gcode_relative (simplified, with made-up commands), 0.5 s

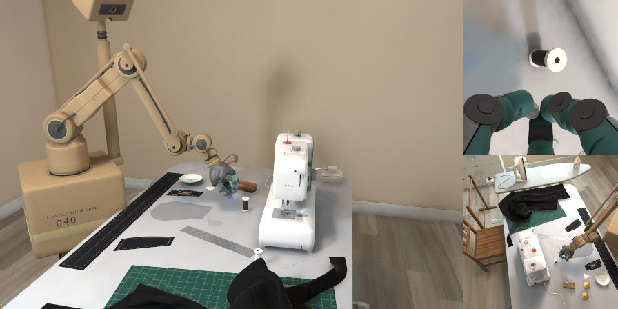R 390 530 86, 39 36 -85, 90 -36 26, 10, tips 0 -19 119, 10 6 116, -15 8 123. Camera 1688 -200 732, -83 47 -32, 49 87 -1

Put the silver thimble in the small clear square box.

G91 G1 X43.9 Y-89.5 Z-9.8 A-0.4 B0.7 C-4.1 S0.0
M100 (thumb) 1.0 -0.5 0.3
M100 (middle) 0.2 -0.1 0.9
